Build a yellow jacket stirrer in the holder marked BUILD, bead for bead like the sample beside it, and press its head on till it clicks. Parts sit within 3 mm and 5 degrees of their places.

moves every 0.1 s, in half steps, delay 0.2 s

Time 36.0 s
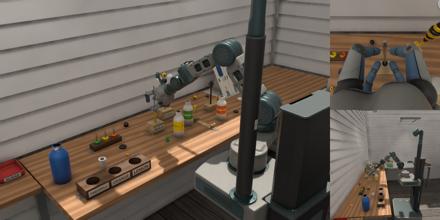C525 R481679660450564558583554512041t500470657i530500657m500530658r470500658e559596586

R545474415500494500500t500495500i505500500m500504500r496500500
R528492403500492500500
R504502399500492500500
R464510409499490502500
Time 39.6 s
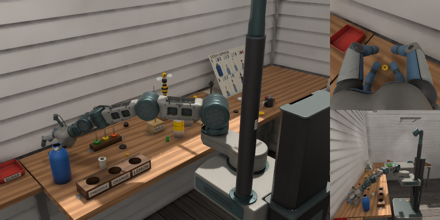C525 R362703598423557527562558553050t500465657i535500657m500534658r466500658e479643567

R503528499
R500524500
R501520503
R499512502
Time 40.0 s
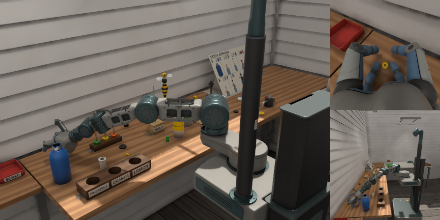C525 R362710597423558527562558553050t500465657i535500657m500534658r466500658e479646567

R501508498t500505500i495500500m500494499r506500499
R501506498r506500500
R503506499i495500500m500494500
R504504500t500505500i495500500m500495500r505500500
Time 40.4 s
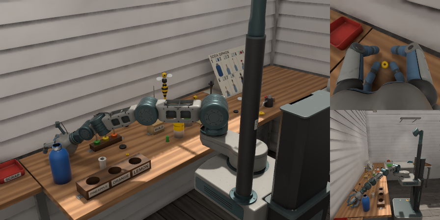C525 R362712597423557527562558553045t500468657i533500657m500532658r468500657e478648566

R504504500t500502500i498500500m500499500r501500500
Rt500502499i496500498m500496498r504500498
Rt500503498i494500497m500494497r507500497
hold
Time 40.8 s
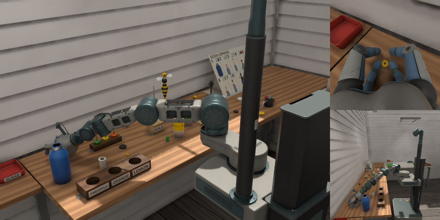C525 R363713597423557527562558553036t500472657i528500657m500528657r473500658e478648566

Rt500502499
R500498500
R500492500
R500480500
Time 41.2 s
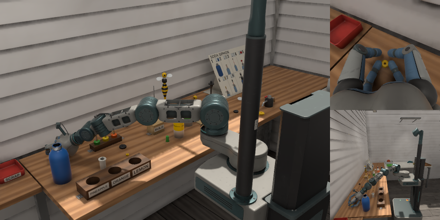C525 R363713597423558527562558553032t500475656i523500655m500526656r474500657e478648566

R500470500
R502460501e512480503
R500454500
R499466502
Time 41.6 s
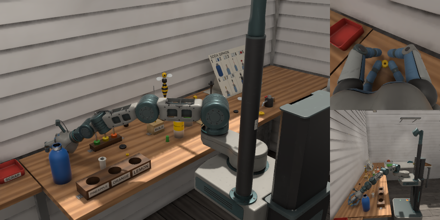C525 R363709597423557527562558553032t500475656i522500655m500526656r474500657e479646567

hold
hold
hold
hold
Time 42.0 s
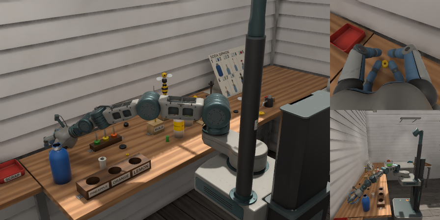C525 R363703597423558527562558553032t500475656i522500655m500526656r474500657e480643567

hold
hold
R499498497
hold
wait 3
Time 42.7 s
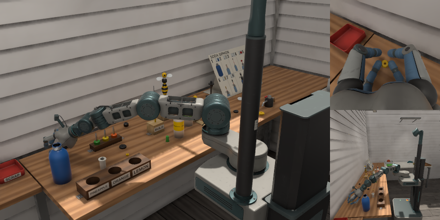C525 R363703597423558527562558553032t500475656i522500655m500526656r474500657e480643567

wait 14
R516476509
R534452517500504500500
R560440533499508502500
R577446539500508500500
R588452548500510500500
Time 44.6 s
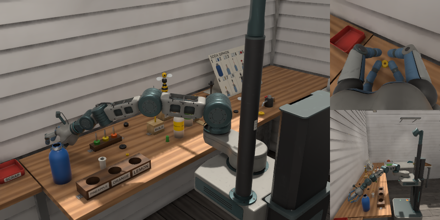C525 R366698599423557528562558553032t500475656i522500655m500526656r474500657e483638568

R591452547498510499500
R589452547499512497500
R589452547501512498500e572448515
R589454547501512498500e573452513
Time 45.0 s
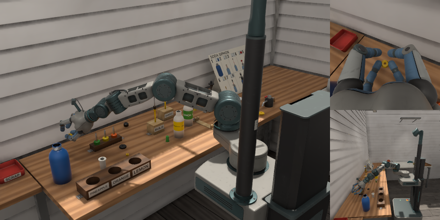C525 R384687608425557533565559548032t500475656i522500655m500526656r474500657e498624574

R590452549498514499500e571450512
R590452549498514499500e569454512
R589454547501514498500
R591454547501514498500
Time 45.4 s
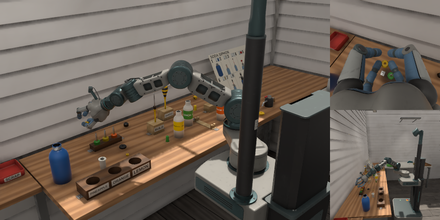C525 R403677618428557540569558542032t500475656i522500655m500526656r474500657e514612576

R588454548498514499500
R590452549498514499500
R591452547501514498500
R589454547501514498500
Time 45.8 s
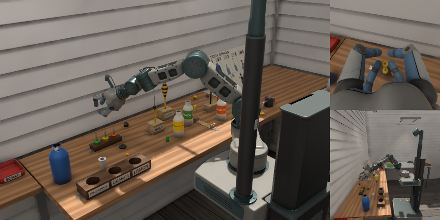C525 R422667628432557547573558535032t500475656i522500655m500526656r474500657e529603578

R588454548500514500500
R590454549498512499500
R590454549499512497500
R588454548501512498500
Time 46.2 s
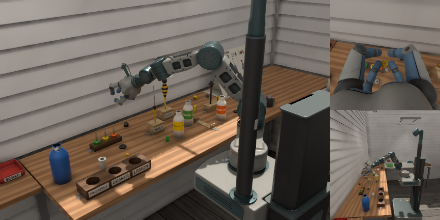C525 R441656638437557554576558527032t500475656i522500655m500526656r474500657e544595578

R589456547500512500500
R589458547500510500500
R584462547500510500500
R571480541498508499500
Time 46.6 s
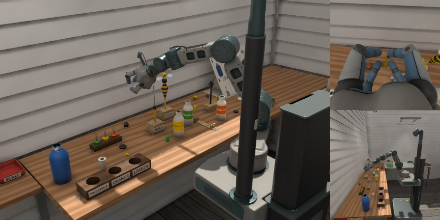C525 R460647649442557559579558521032t500475656i522500655m500526656r474500657e558589578

R559500531498506499500
R544512524e526504501
R532516517
R517510510
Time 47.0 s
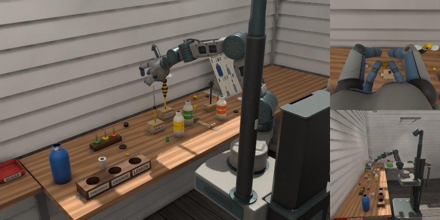C525 R476642657446557562580558516032t500475656i522500655m500526656r474500657e568586577

hold
R500502500
hold
hold
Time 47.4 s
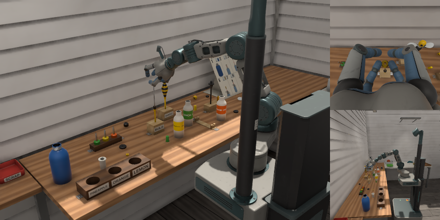C525 R481644660446557562580558515032t500475656i522500655m500526656r474500657e570587577

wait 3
R500504500
R499510502
R499512502
R500510500
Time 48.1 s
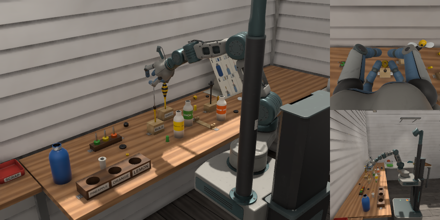C525 R481645660446558562580558515032t500475656i522500655m500526656r474500657e570587577

R500508500
R500508500
R500512500
R500514500
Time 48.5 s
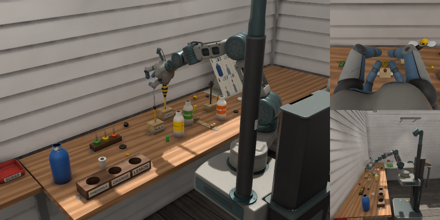C525 R481647660446557562580558515032t500475656i522500655m500526656r474500657e570587578

R500520500
R500530500
R500546500
R500562500
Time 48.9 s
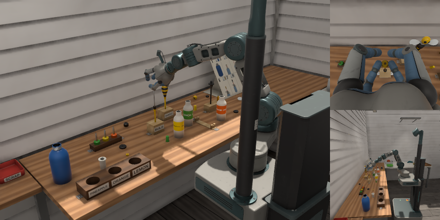C525 R481650660446557562580558515032t500475656i522500655m500526656r474500657e569588578

R500574500
R501580498
R501564498
R500544500
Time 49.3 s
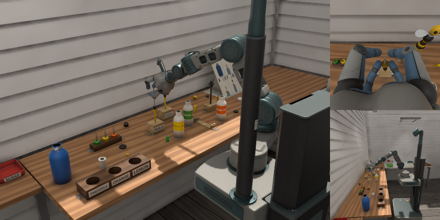C525 R481663660446558562580558515032t500475656i522500655m500526656r474500657e565591581

R500530500
R500524500
R500514500
hold
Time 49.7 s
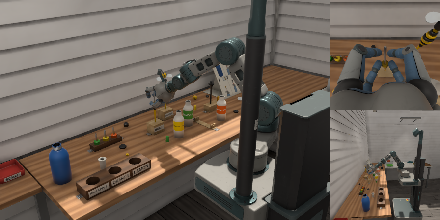C525 R481674660446557562580558515032t500475656i522500655m500526656r474500657e561594584

hold
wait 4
R499496502
R498494504t500498501i503500501m500498499r503500499
Rt500494501i508500502m500503500r497500500
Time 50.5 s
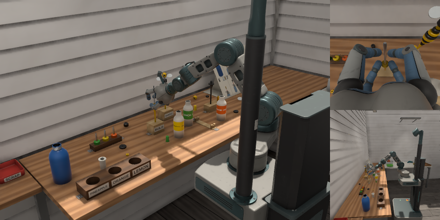C525 R481675660446558562580558515032t500475656i522500655m500526656r474500657e561595584

R499498502t500491502i511500503m500507501r492500501
Ri510500502m500507501r491500501
Rm500506501
Rm500503500r497500500
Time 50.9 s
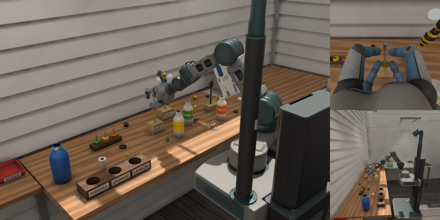C525 R480675660446558562580558515040t500470657i528500656m500529657r471500657e561595584

Rm500501500
R505494494
R521476472e530486472
R545462459
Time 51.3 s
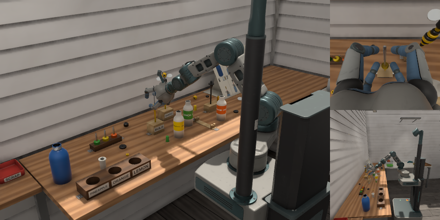C525 R480674660446558562580558515049t500466658i534500657m500535657r465500658e561595584

R576466464500504500500
R596484477498508499500t500495500i505500500m500505500r495500500
R606496489498512499500
R611498493498512499500
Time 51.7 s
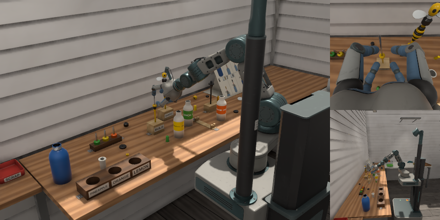C525 R492668653448557563580558514050t500466658i535500657m500535657r465500658e570590577

R611502502498512499500t500498500
R610502508498512499500
R609504516498514499500
R607502524498516499500
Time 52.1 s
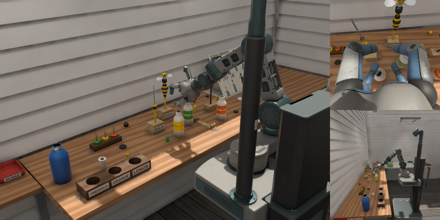C525 R516668653453558567581558506059t500461658i539500657m500539657r461500658e584585570

R604502532496514498500
R604500538496514498500
R602500542498516499500
R599500543498516499500
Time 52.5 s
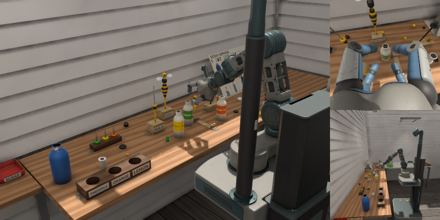C525 R539668658461560570582558496060t500461658i539500657m500539657r460500658e594584566

R599500547498516499500
R599500549498516499500
R598502551499516497500e524512515
R595500552499516497500e525516518
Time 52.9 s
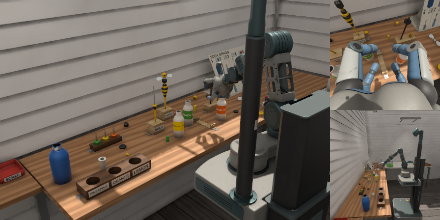C525 R561668668470561574581557486060t500461658i539500657m500539657r460500658e600584567

R594502554498516499500
R595504558498516499500
R591510561498516499500
R588512562500516500500
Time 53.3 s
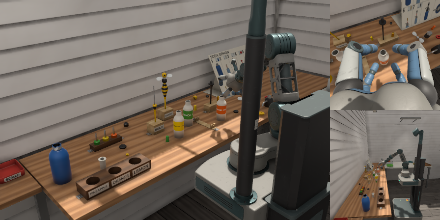C525 R582669679479562576579556476060t500461658i539500657m500539657r460500658e605587571

R581520567500514500500
R568532572498514499500
R544550577498514499500
R514564576501514498500
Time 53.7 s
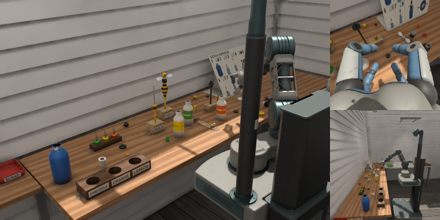C525 R601673693488563577576556467060t500461658i539500657m500539657r460500658e610592581

R486576570501512498500e474560578
R470580561501512498500e464562569
R471576544501510498500
R478568530500508500500
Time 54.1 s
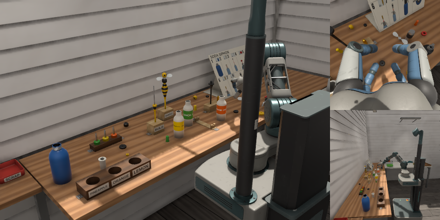C525 R603687709495564577573555459060t500461658i539500657m500539657r460500658e608602598

R488556512500504500500
R495542502
R498522499
hold
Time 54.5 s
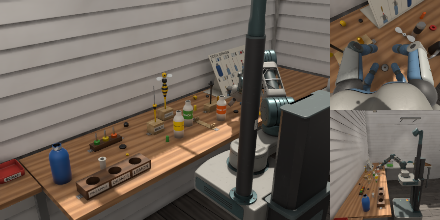C525 R600701714499564576571554456060t500461658i539500657m500539657r460500658e603612608

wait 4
R498500499
hold
hold
hold
R500514500
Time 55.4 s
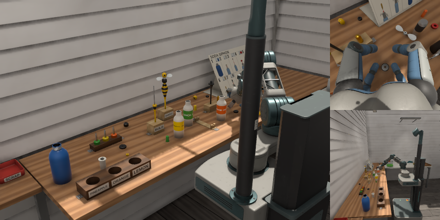C525 R600702714499564577571554456060t500461658i539500657m500539657r460500658e603614609

R500528500
R500532500
R500528500
R501524498
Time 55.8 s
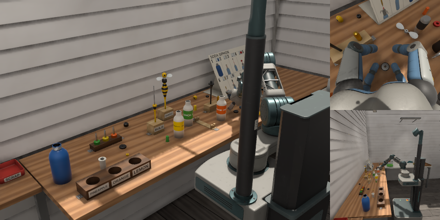C525 R600706714499564577571554456060t500461658i539500657m500539657r460500658e602616610

R500520500
R500512500
R500506500t500505500i495500500m500495500r505500500
R501506498
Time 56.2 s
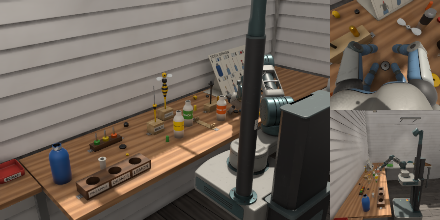C525 R600711714499564577571554456060t500461658i539500657m500539657r460500658e602619612

R502508496t500505500m500495500r505500500
R500506496t500505500i495500500m500495500r505500500
R500506496t500505500i495500500m500496500r504500500
Rt500501500i499500500m500500501r501500500
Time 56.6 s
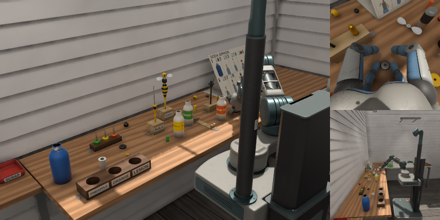C525 R600712714499564577571554456049t500466658i535500657m500534657r466500657e602619613

Rt500502499i496500499m500496499r504500499
Rt500503498i495500498m500494498r506500498
Rt500506498i493500497m500492497r508500497
R500498500t500504499i494500498m500493498r507500498
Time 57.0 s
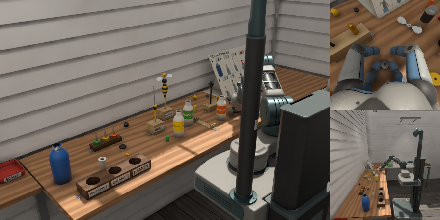C525 R600712714499564577571554456043t500469657i531500657m500531657r469500657e602619613

R500492500i497500499r507500498
R500480500
R500470500
R500458500t500496502i505500503m500500501r500500501
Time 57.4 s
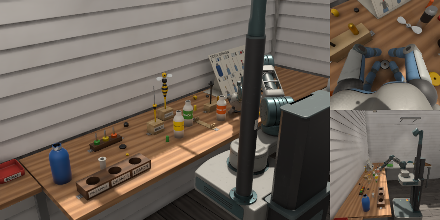C525 R600712713499564577571554456037t500474656i525500655m500530657r470500657e602619613

R500456500
R499468502
Rm500498500r502500500
hold
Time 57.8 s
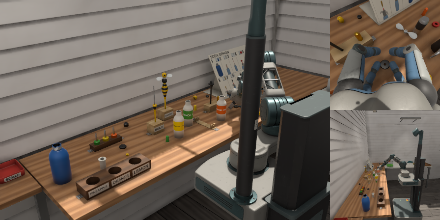C525 R600703714499564577571554456042t500471657i529500657m500532658r468500658e602614610

Rm500497499
Rr503500499
hold
R500480500m500497499
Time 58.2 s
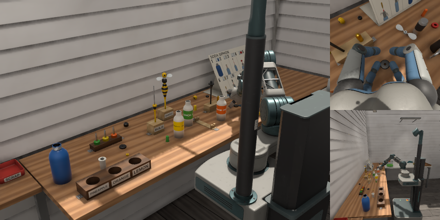C525 R600703714499564577571554456042t500470658i530500658m500531658r469500658e602613609

R500446500500498500500r503500499e507476475
R501416498500494500500m500496498r504500499
R501398498500490500500
R491394496500488500500
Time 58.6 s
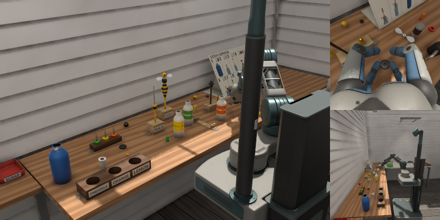C525 R600695714498564577572554457042t500470658i530500658m500531658r469500658e603611607

R472398489500486500500
R451410478500486500500r504500498
R428426470500486500500r505500498
R413442463500486500500m500496499
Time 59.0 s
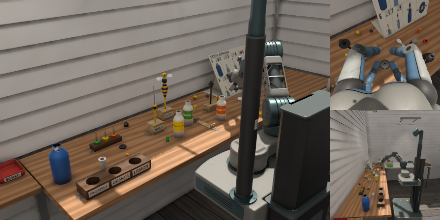C525 R596673712491564576576554463041t500470658i530500658m500530657r469500658e605601599

R408452461500484500500e478474461
R407460458498484499500e479480464
R407464458497484501500
R403468458499484502500
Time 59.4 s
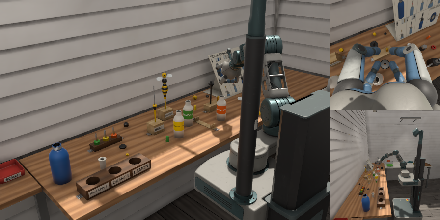C525 R577661704483564575579554472042t500470658i530500658m500531658r469500658e600593590

R401472457500482500500
R403474456500482500500
R402474456500482500500m500495499
R401476457500484500500r505500499
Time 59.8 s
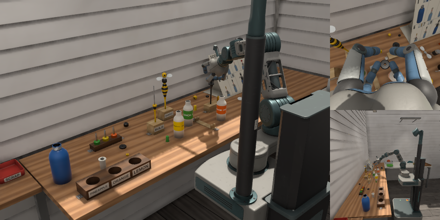C525 R556654694473564572582554482042t500470658i530500658m500531658r469500658e595589583

R401476457500484500500m500495498r505500498
R402478456498484499500m500495498
R402478456500484500500
R401478457500484500500e475500493
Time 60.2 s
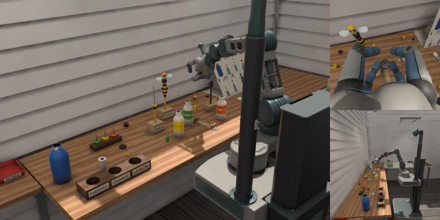C525 R535649685465564568584554492041t500470658i530500658m500530658r470500658e590586579

R399478457500484500500e473504497
R402478456500486500500r506500499
R400480455500486500500
R401480457500486500500
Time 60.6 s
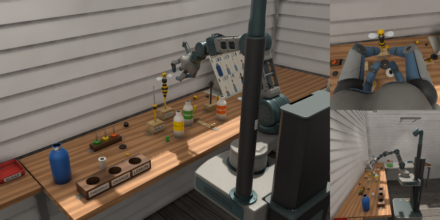C525 R513644675457564564584554502041t500470658i530500658m500530658r470500657e584586578

R403482458500488500500m500495498r506500498
R412490461499490502500
R427502467499492502500
R445514475500496500500m500494498
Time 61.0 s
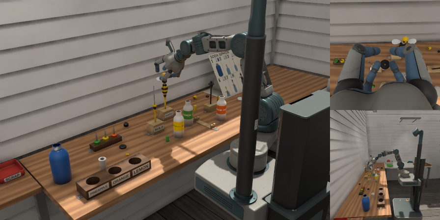C525 R492641666452564559584554510041t500470658i530500658m500530657r470500658e576586578

R460518482
R474514488
R491506496
hold
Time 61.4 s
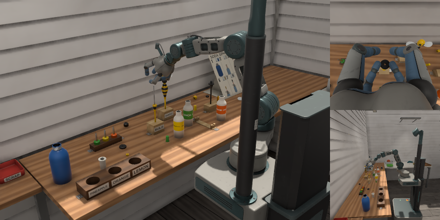C525 R481643661450564558583554512041t500470658i530500658m500530657r470500658e569586579

hold
R500500500
R497502501494500495500
R496506505482500485500
R495506506481500483500m500493498
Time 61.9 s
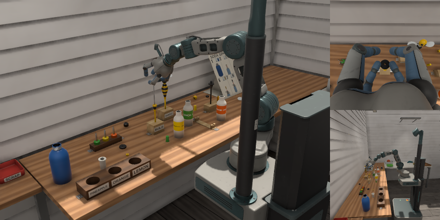C525 R480644661450564558583554512041t500470658i530500658m500530657r470500658e568587579

R497506503489500491500r505500497
R500504500
R502506501
R500510500r506500498
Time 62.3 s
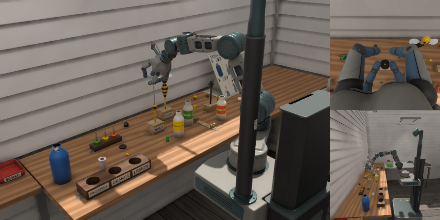C525 R480645661456574551588547506041t500470658i530500658m500530657r470500658e564588583

R498510499
R500510500
R500512500
R500518500
